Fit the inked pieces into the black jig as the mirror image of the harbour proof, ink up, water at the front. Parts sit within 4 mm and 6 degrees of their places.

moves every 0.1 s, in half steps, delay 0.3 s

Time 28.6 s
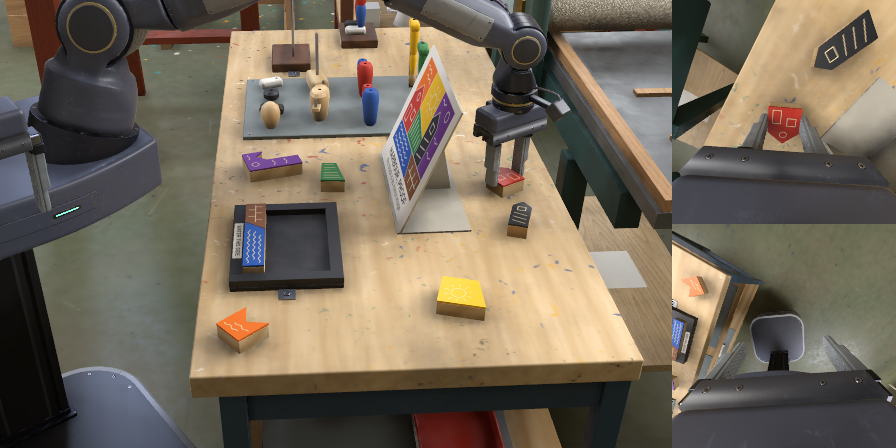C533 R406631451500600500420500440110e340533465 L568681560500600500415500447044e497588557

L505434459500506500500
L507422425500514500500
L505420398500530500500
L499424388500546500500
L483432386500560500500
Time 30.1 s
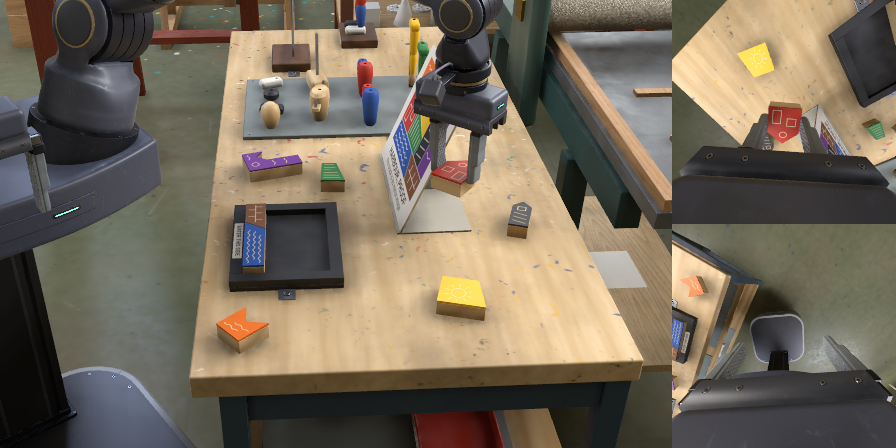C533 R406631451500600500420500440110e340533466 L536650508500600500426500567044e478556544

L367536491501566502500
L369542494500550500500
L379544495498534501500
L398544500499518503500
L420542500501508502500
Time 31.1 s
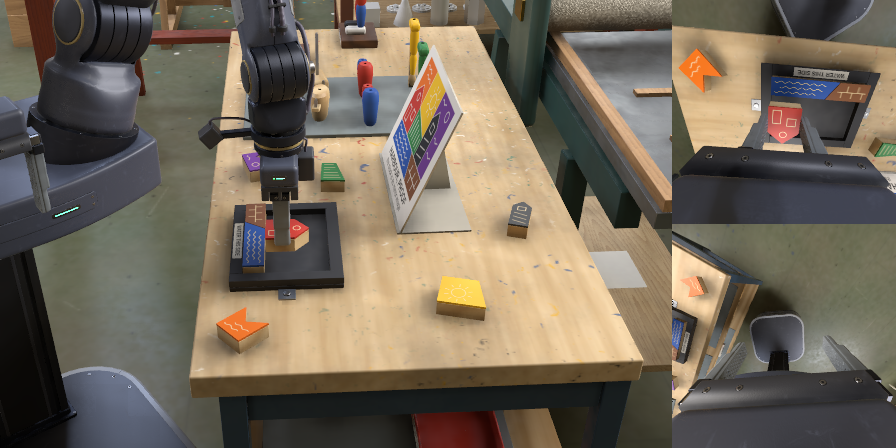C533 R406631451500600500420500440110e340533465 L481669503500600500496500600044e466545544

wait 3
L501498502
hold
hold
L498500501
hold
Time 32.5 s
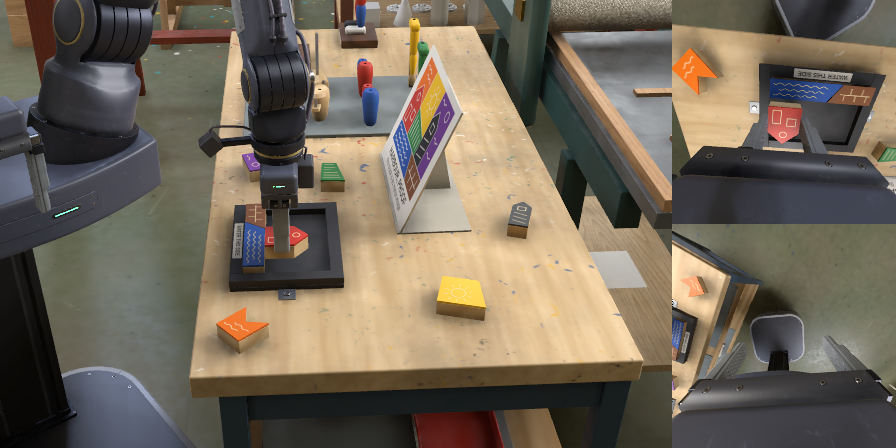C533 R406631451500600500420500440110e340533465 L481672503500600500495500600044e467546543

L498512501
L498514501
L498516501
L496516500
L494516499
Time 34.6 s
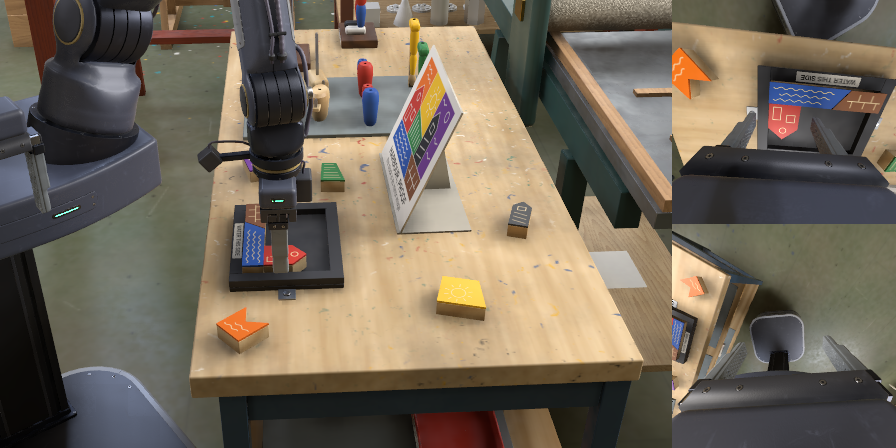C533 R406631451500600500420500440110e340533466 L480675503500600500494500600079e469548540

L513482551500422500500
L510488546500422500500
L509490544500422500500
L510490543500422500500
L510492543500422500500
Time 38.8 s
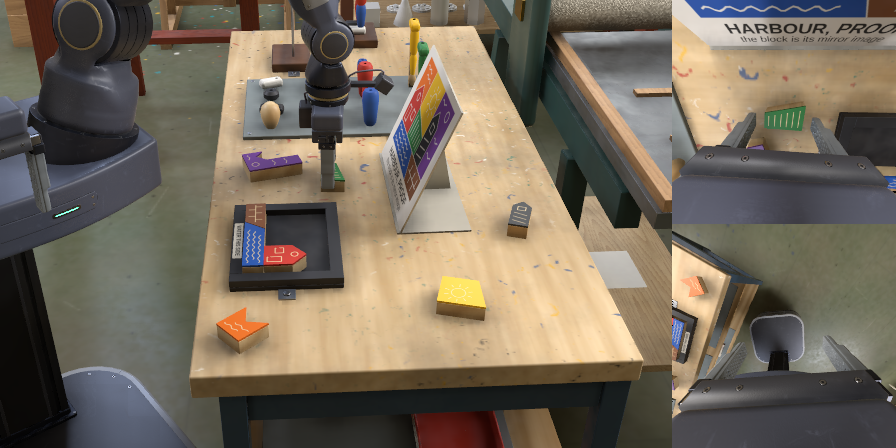C533 R406631451500600500420500440110e340534465 L497680565500600500497500400079e471548557

hold
hold
L498490501
L498472501
L493450485
L483432461
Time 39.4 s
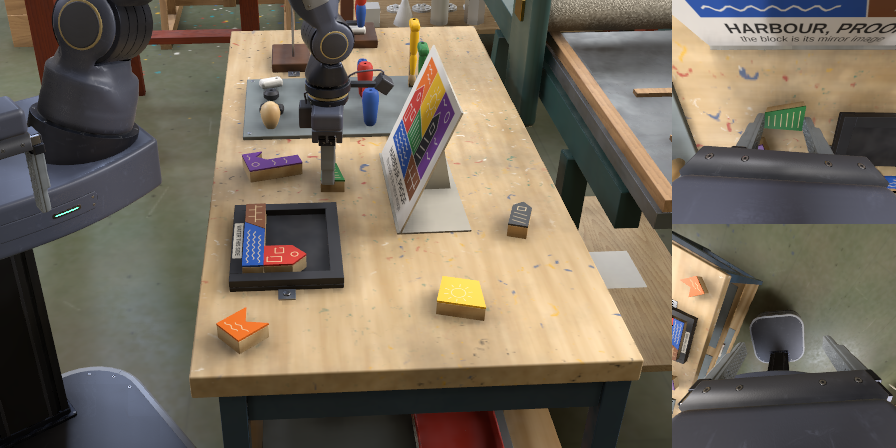C533 R406631451500600500420500440110e340534465 L497680565500600500497500400054e471548557

L470436434500496500500
L461450407500494500500
L457468390500494500500
L453478383498494501500
L453486383498494501500
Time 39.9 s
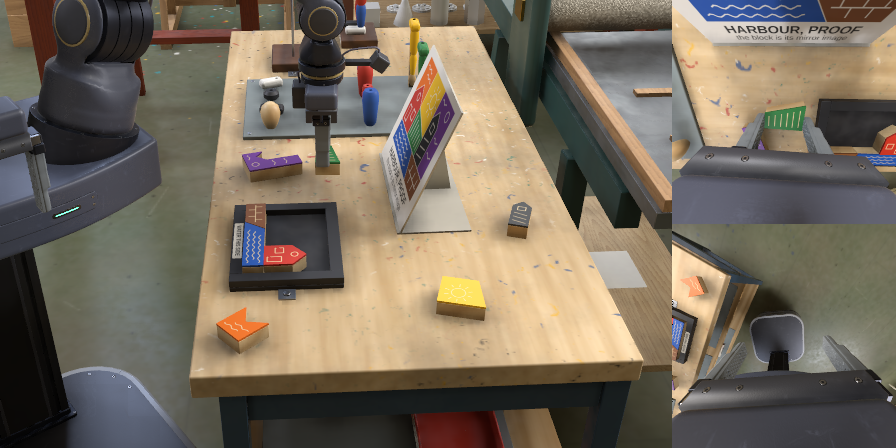C533 R406631451500600500420500440110e340534465 L494668557500600500498500400054e458539556

L454492388
L459506403498496501500
L469524427
L481534455
L493534481
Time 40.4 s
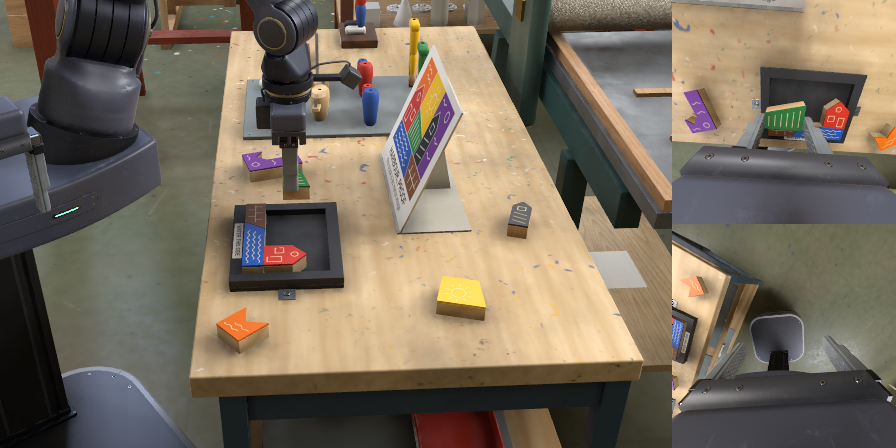C533 R406631451500600500420500440110e340534465 L482663527500600500503500400054e449535544

L498522497499500498500
L498510501
hold
hold
hold
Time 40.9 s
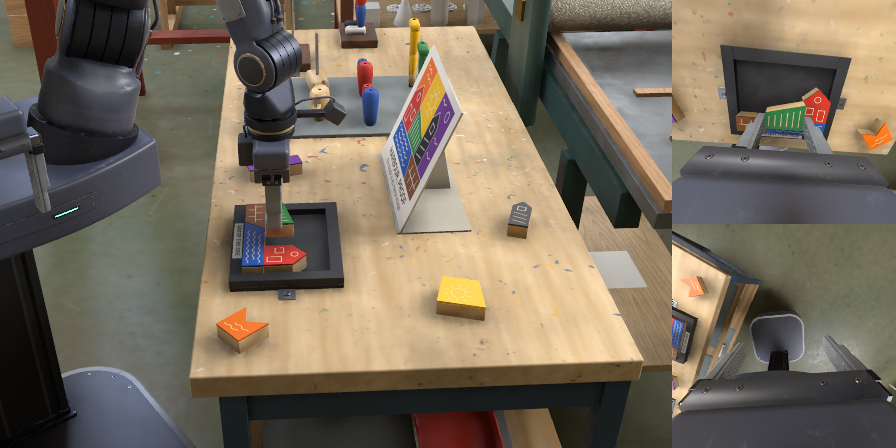C533 R406631451500600500420500440110e340534466 L478670516500600500505500400054e452539533

L498504501
L500508500
L500512500
L498512501
L498512501
L498512501
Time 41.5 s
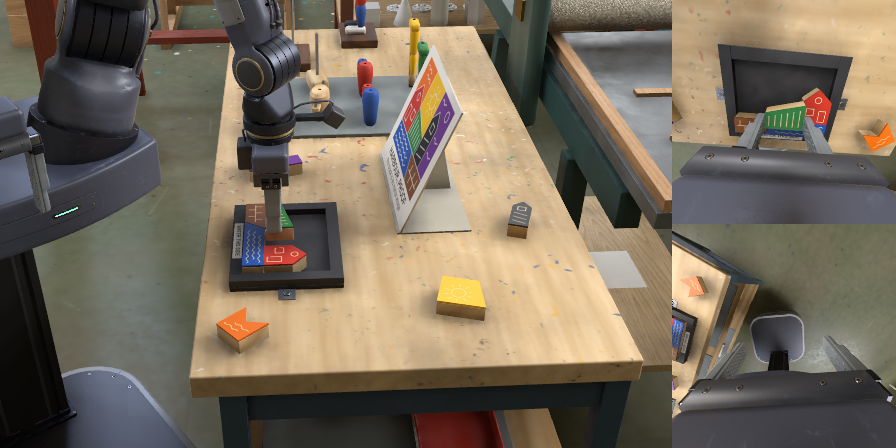C533 R406631451500600500420500440110e340534466 L478671516500600500505500400054e452540531

L498514501
L498514501
L497512499
L495508496
L494504499
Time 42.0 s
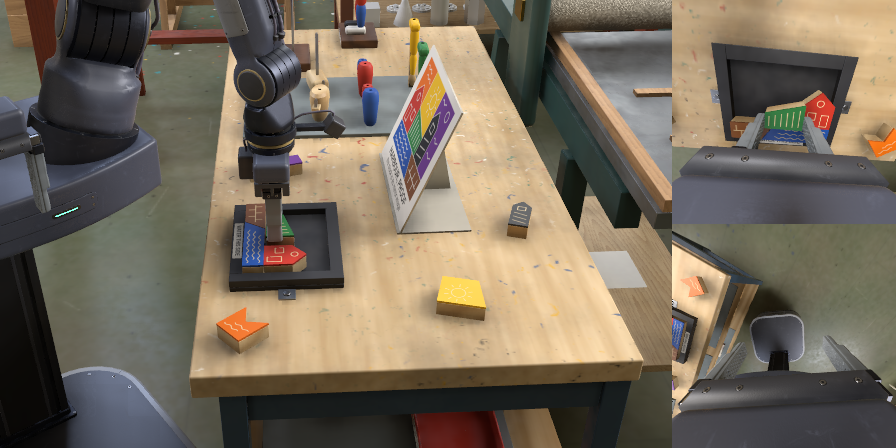C533 R406631451500600500420500440110e340534466 L478675516500600500505500400054e455543529

hold
hold
hold
L500498500500500500515
hold
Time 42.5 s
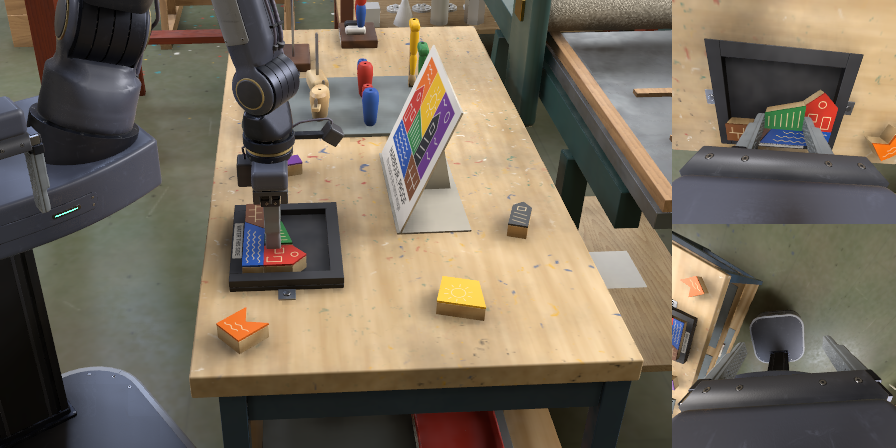C533 R406631451500600500420500440110e340534466 L477677516500600500505500400054e457544527

hold
hold
hold
hold
L498488501
L497468499
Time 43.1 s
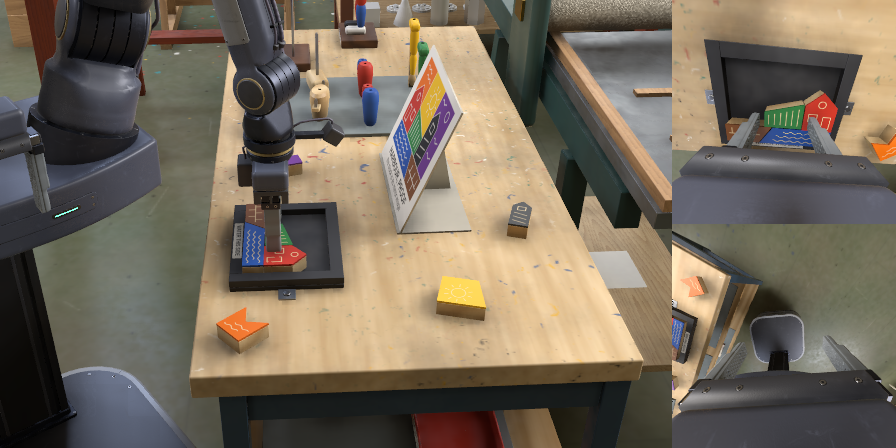C533 R406631451500600500420500440110e340534466 L477677515500600500505500400069e457544527

L495450489500512500500
L493446469500532500500
L492454453500552500500
L490470450500570500500
L491484451500580500500
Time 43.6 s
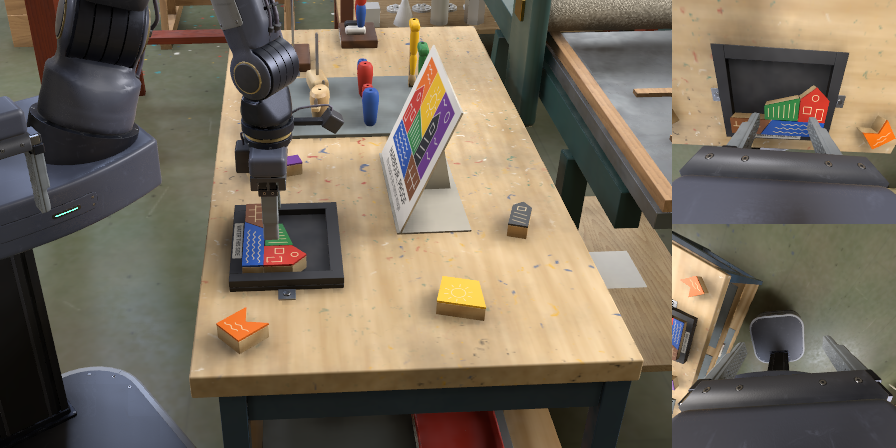C533 R406631451500600500420500440110e340534466 L477670514500600500499500400069e452540531

L492488453500584500500
L490492454500582500500
L490494457500580500500
L491494456500582500500
L491494456498584501500
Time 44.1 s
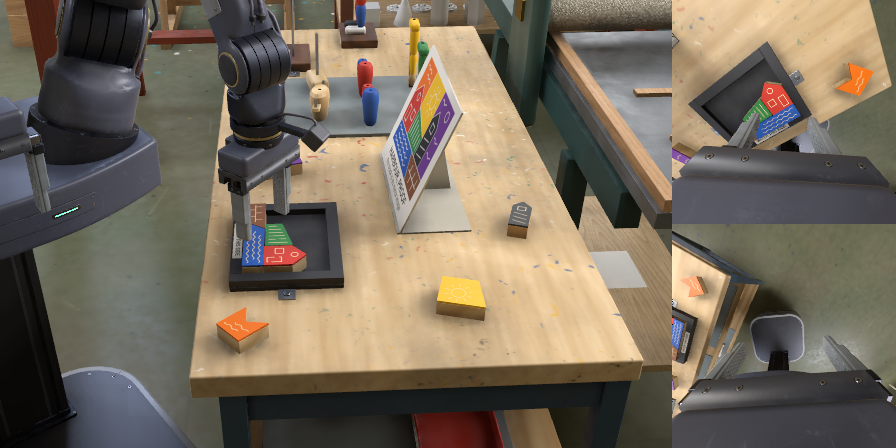C533 R406631451500600500420500440110e340534466 L475664500500600500436500423069e449538533

L491496456498582501500
L491498456500582500500
L491498456500582500500
L491498456499582498500
L490502454499582498500
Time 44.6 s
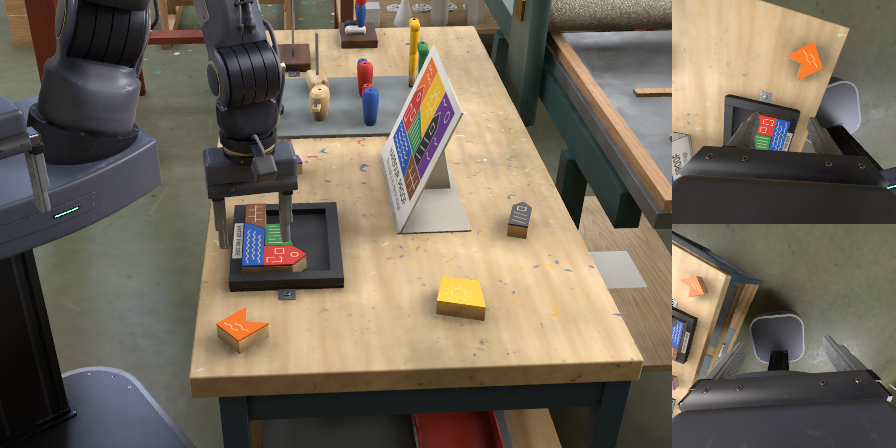C533 R406631451500600500420500440110e340534466 L473663488500600500401500488069e454541531

L490504450500578500500
L491512447500566500500
L490524445498550501500e512528455
L491532456498532501500e509530454
L493534478500514500500
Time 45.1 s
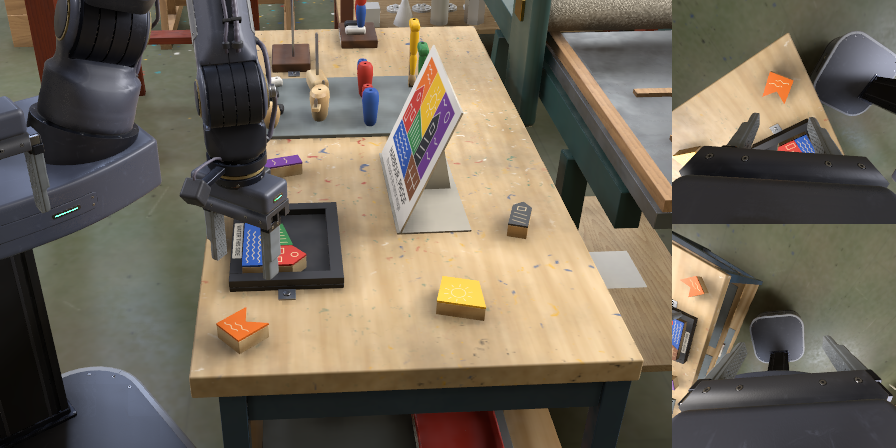C533 R406631451500600500420500440110e339534466 L471664476500600500418500558069e459545527

L497526495
L500512500
hold
hold
hold
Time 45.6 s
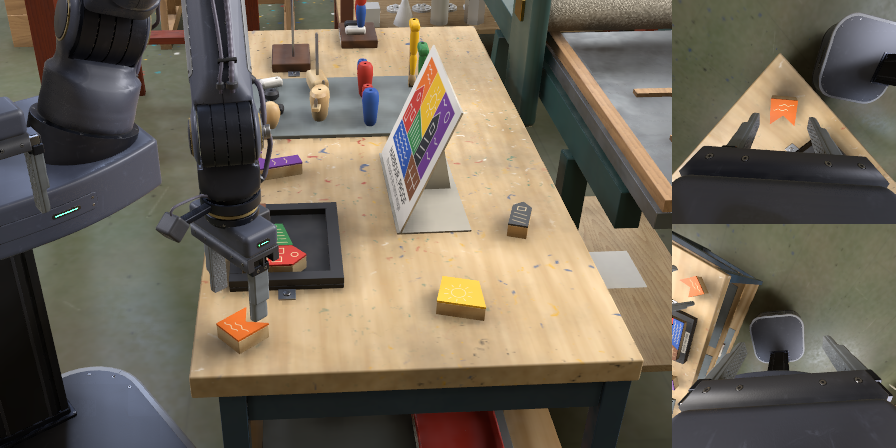C533 R406631451500600500420500440110e339534466 L469671468500600500432500573069e461552517

L499512503
L498526504
L498536504
L499536503
L501530502499502498500
L500520500
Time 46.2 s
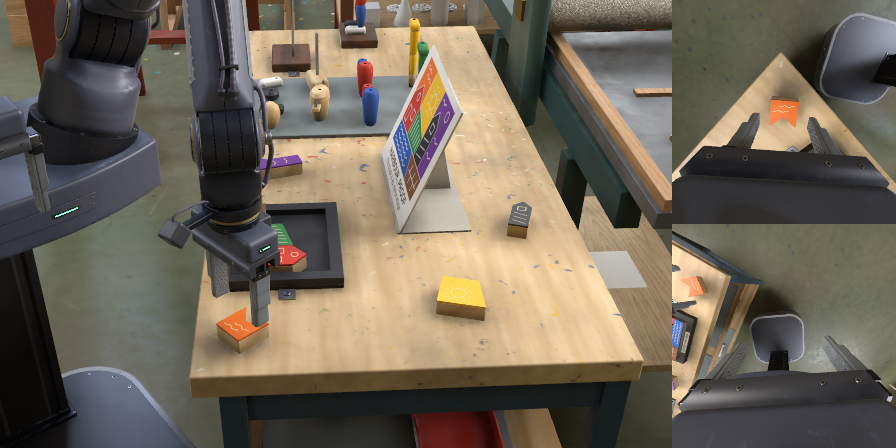C533 R406631451500600500420500440110e339534466 L469674468500600500431500573069e462554516

hold
L498502501
hold
hold
L498498501500500500467
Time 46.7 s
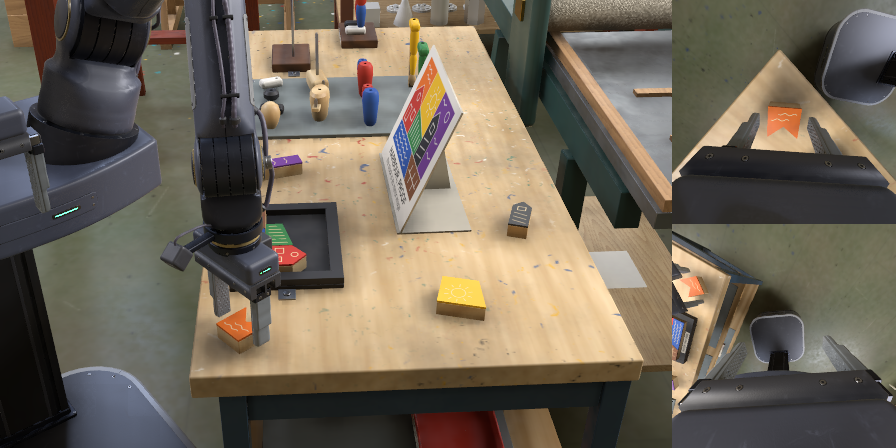C533 R406631451500600500420500440110e339534466 L470681468500600500432500573069e463557512

hold
hold
hold
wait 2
L498494501
L499478503
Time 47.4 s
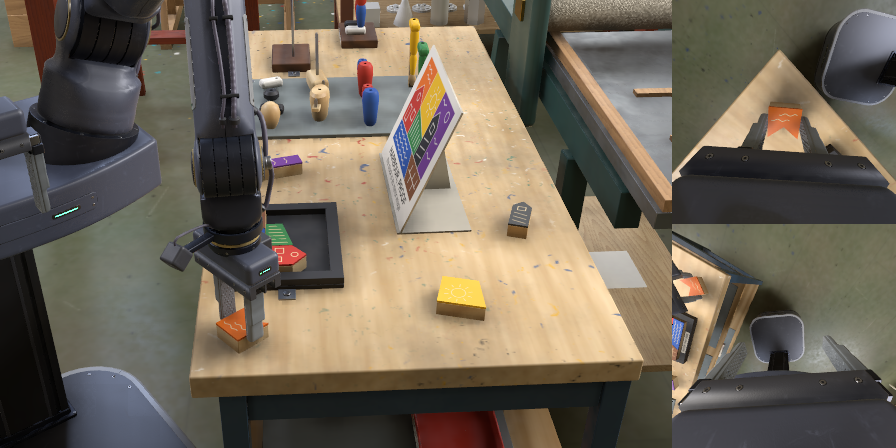C533 R406631451500600500420500440110e339534466 L469681468500600500432500573044e463557512

L500458504498496501500
L508444516498476501500
L516440530500452500500
L519454535501432502500
L519470535501422502500
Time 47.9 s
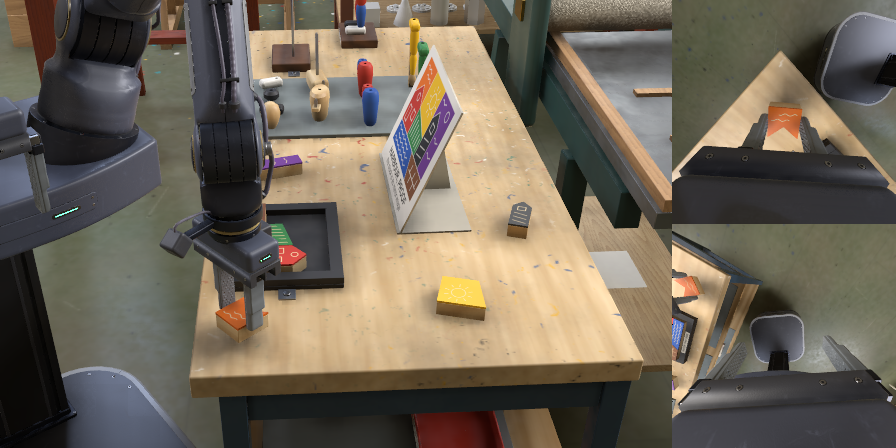C533 R406631451500600500420500440110e339534466 L470675469500600499430501571044e462555514

L522482536502418499500
L522486536502418499500
L519488535500418500500
L520488537500418500500
L520490537500418500500
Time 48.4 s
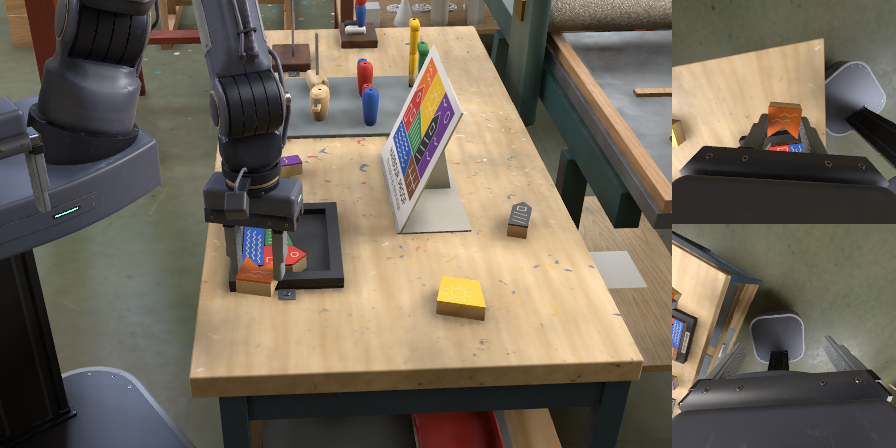C533 R406631451500600500420500440110e340534466 L476666478500600500401500513044e458547523

L520492537500418500500
L520494537500418500500
L520494537500418500500
L520494537500418500500
L522494538500418500500
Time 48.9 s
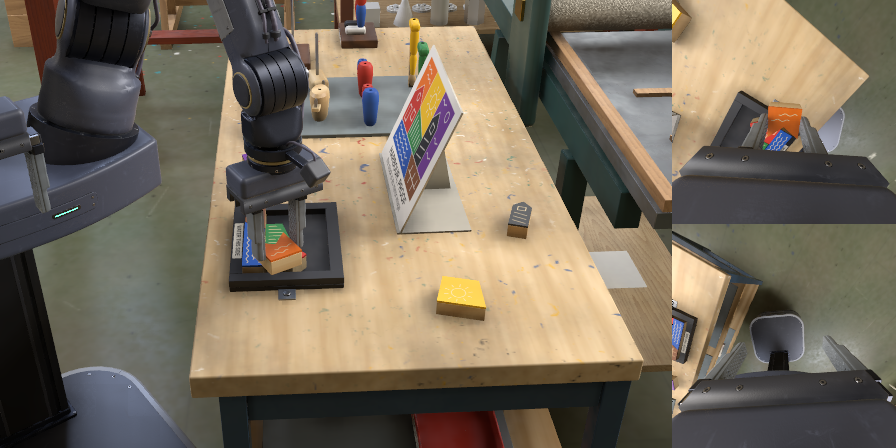C533 R406631451500600500420500440110e340534466 L481664487500600500419500441044e454543526

L523498540500420500500
L524502542502428499500
L527514544502444499500
L526528542500462500500
L515536528500480500500
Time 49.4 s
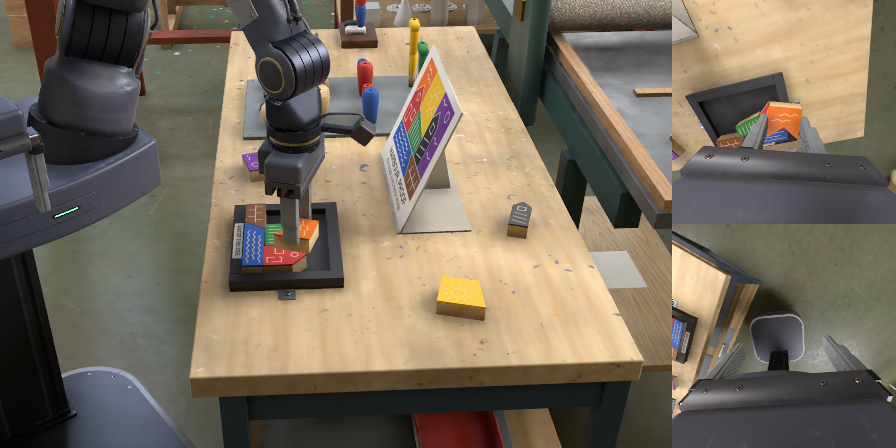C533 R406631451500600500420500440110e340534466 L488663497500600500480500402044e452541527

L505532511
L499518503
L497506502
hold
hold
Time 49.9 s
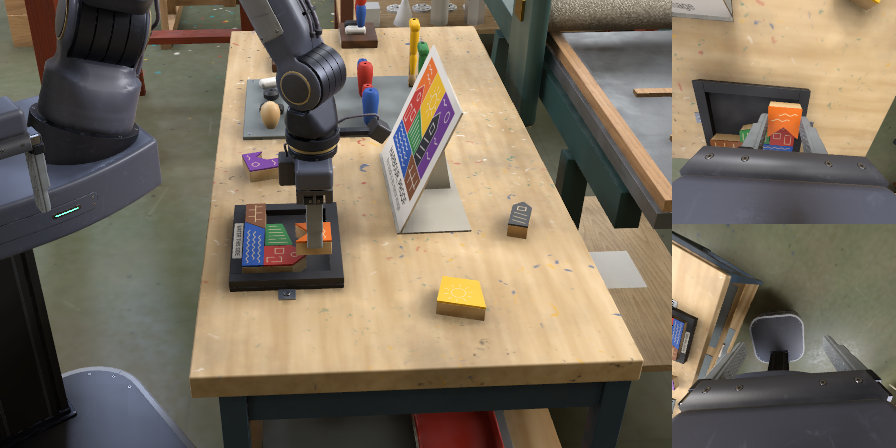C533 R406631451500600500420500440110e340534466 L492671504500600500505500400044e456545524

L500502500
L500508500
L498512501
L496512500
L494512501
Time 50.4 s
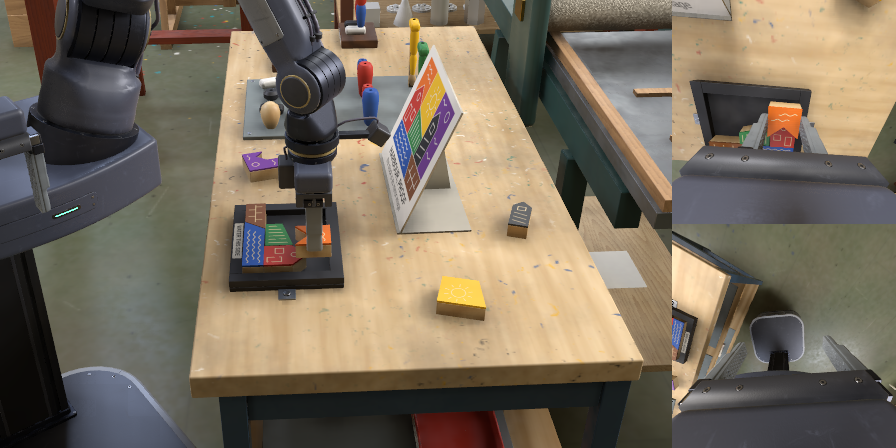C533 R406631451500600500420500440110e340534466 L492672504500600500504500400044e457546524

L494512501
L496514500
L497516499
L500518500
L502516499
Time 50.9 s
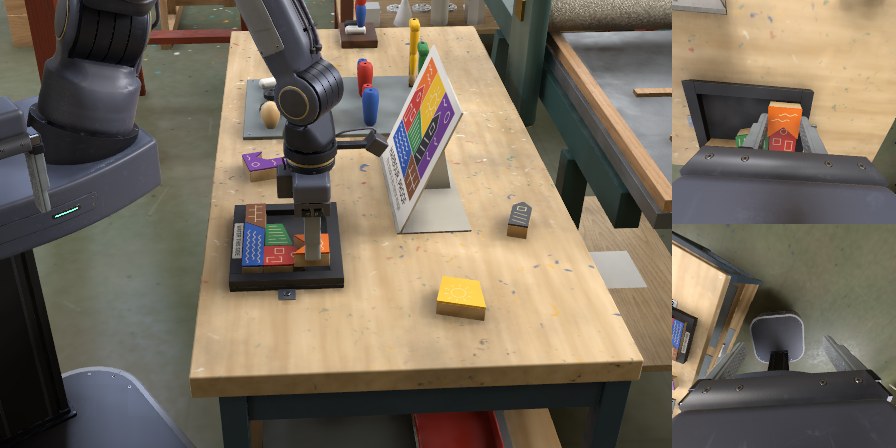C533 R406631451500600500420500440110e340534466 L491675504500600500504500400044e458547522

L500508500
hold
hold
L498500501500498500535
hold
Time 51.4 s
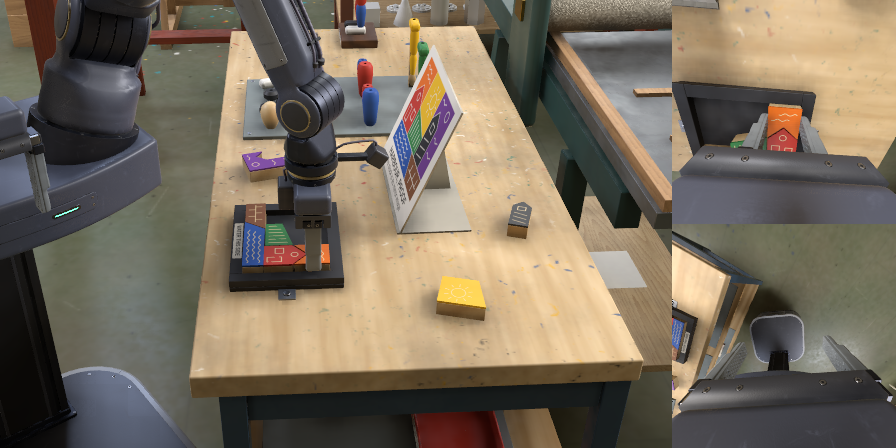C533 R406631451500600500420500440110e340534466 L492679503500600500504500400044e461550520

hold
hold
hold
hold
hold
hold
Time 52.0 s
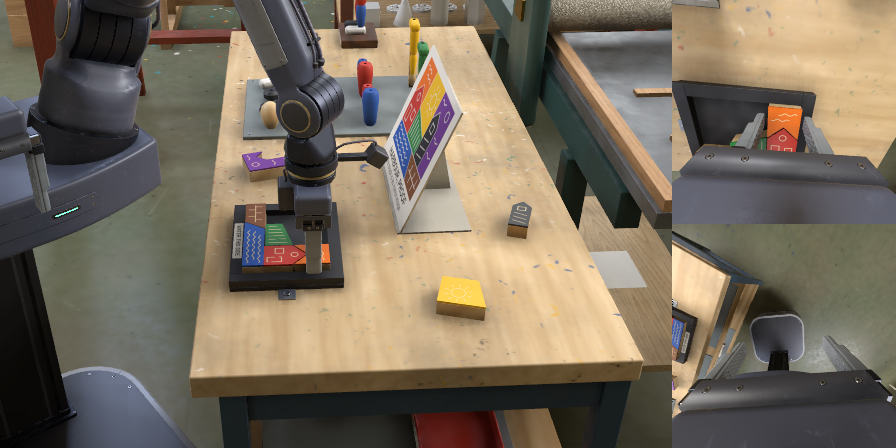C533 R406631451500600500420500440110e340534466 L492679503500600500505500400062e461550520

L498488501
L498470501
L511452495498502501500
L536440487500504500500
L569442474500510500500
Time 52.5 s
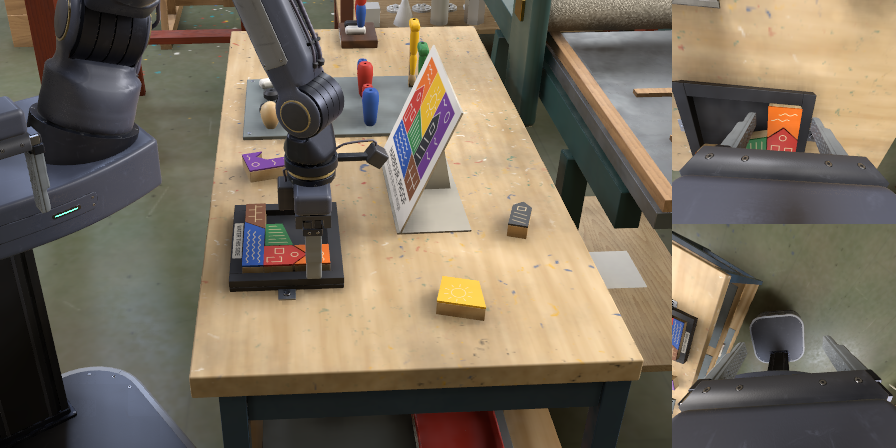C533 R406631451500600500420500440110e340534466 L492679503500600500505500400079e460550520

L595456464500518500500
L614474460500524500500
L619484457499524498500e551554473
L616492456499524498500
L610498457499522498500
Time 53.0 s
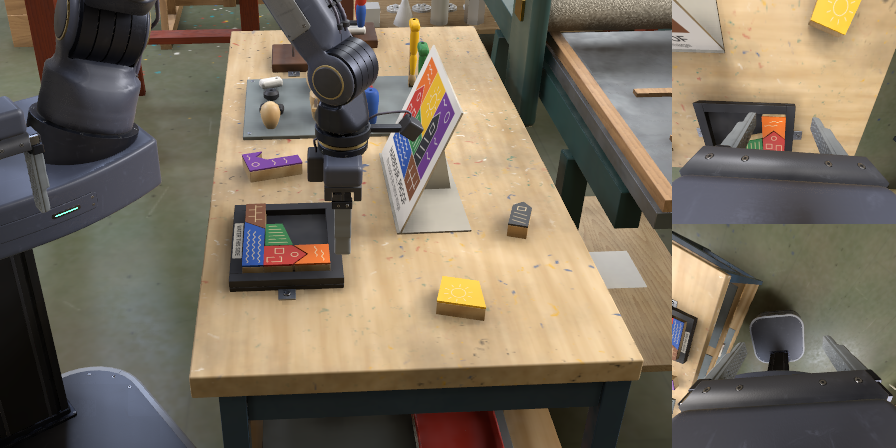C533 R406631451500600500420500440110e340534466 L505666498500600500498500400079e460548524

L597510463499516498500
L575524472499508498500
L546532483
L519532493
L503522498
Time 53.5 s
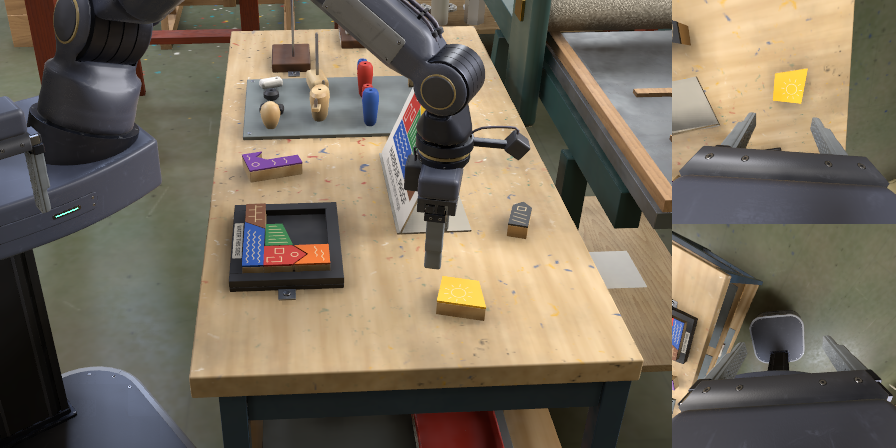C533 R406631451500600500420500440110e339534466 L534665487499600500478500402079e475565517

hold
hold
hold
hold
L499510498
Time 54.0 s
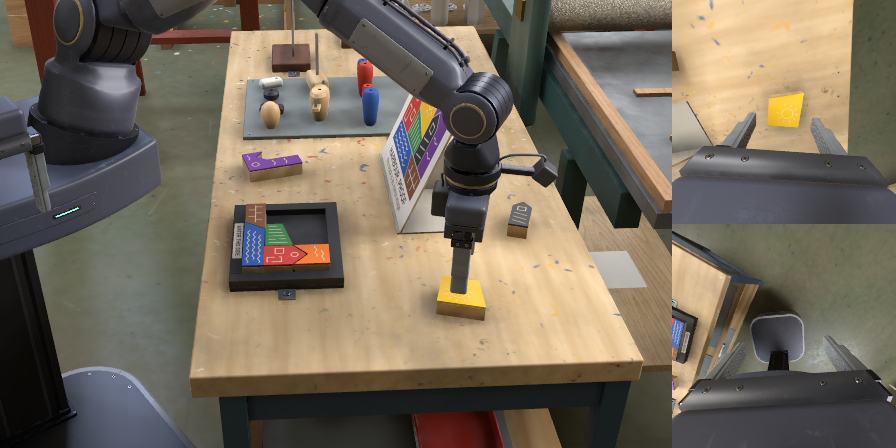C533 R406631451500600500420500440110e339534466 L541672485500600500477500403079e480574515

L499524498
L498532501
L498532501500502500500
L498526501
L498518501500500500500
L498508501
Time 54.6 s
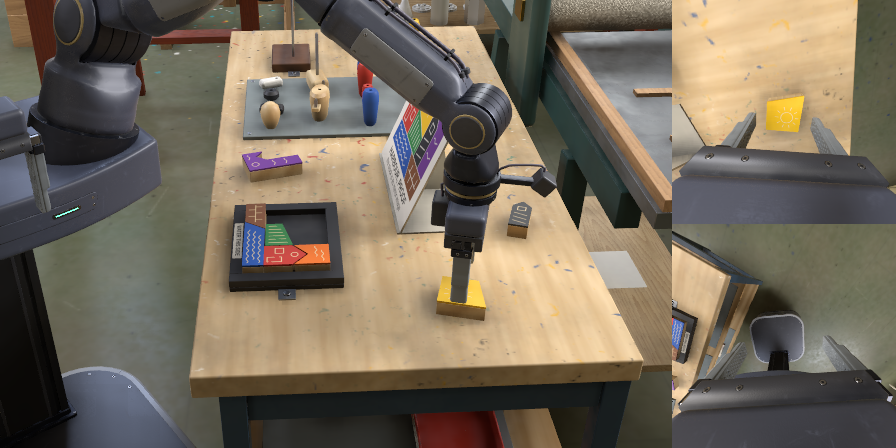C533 R406631451500600500420500440110e339534466 L541676484500600500477500403079e481576514

hold
hold
hold
L498498501500500500467
hold
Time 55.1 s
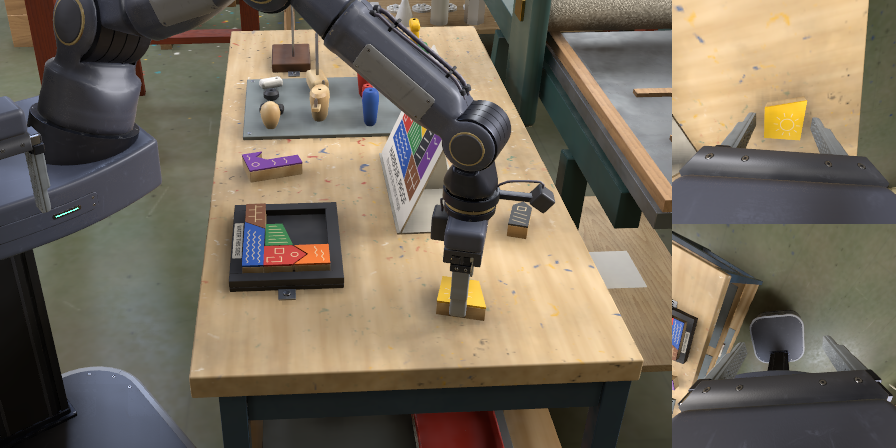C533 R406631451500600500420500440110e339534466 L541680484500600500476500403079e482579514

hold
hold
hold
hold
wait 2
L497486502
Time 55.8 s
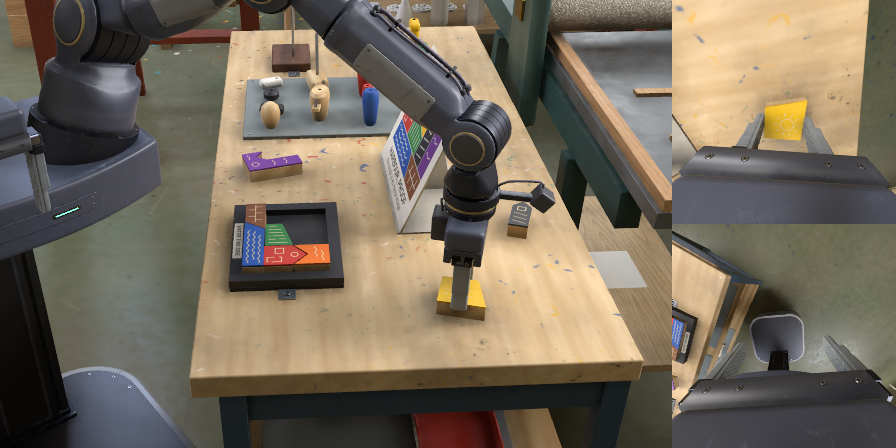C533 R406631451500600500420500440110e339534466 L541680484500600500476500403054e482579514

L497466502
L485448507499510498500
L467440518500528500500
L453444527500548500500
L451462531500566500500
L451476528500578500500
L458486526501578502500
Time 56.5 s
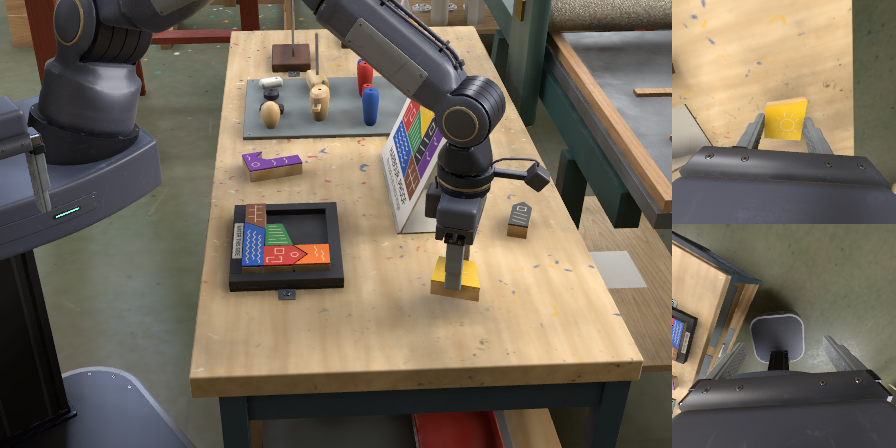C533 R406631451500600500420500440110e339534466 L538671486500600499467500405054e479571517

L459488525500578500500
L459490525500578500500
L459490525500578500500
L459492525500580500500
L461492524500578500500
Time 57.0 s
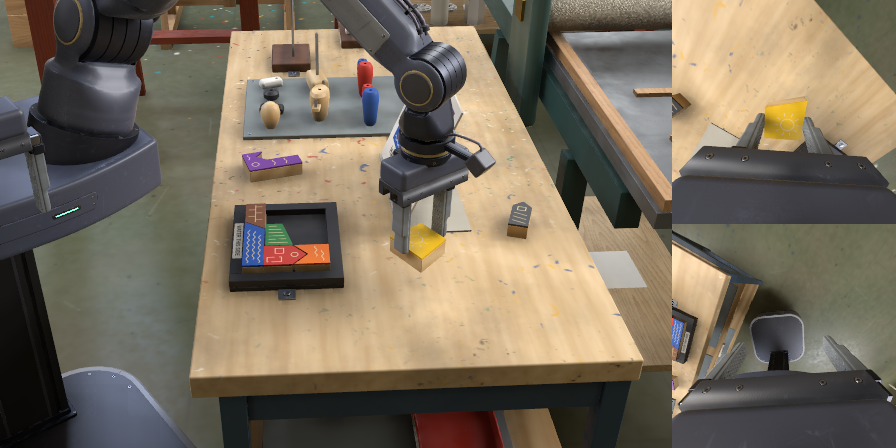C533 R406631451500600500420500440110e339534466 L526665493500600499415500447054e474558527

L459492525500580500500
L458492524500580500500
L456494525500580500500
L459494525500578500500
L459494525500578500500
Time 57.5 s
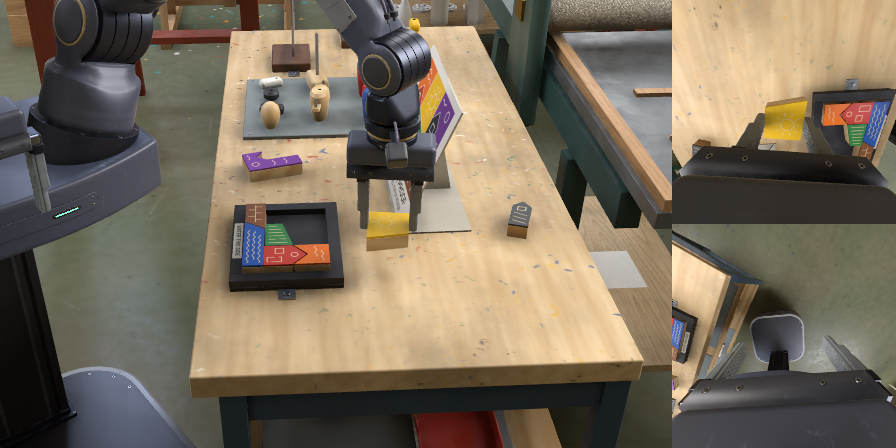C533 R406631451500600500420500440110e339534466 L516663500500600500401500516054e472552538

L459496525500578500500
L458496526500580500500
L454498529500578500500
L446500531500574500500
L443510533500562500500
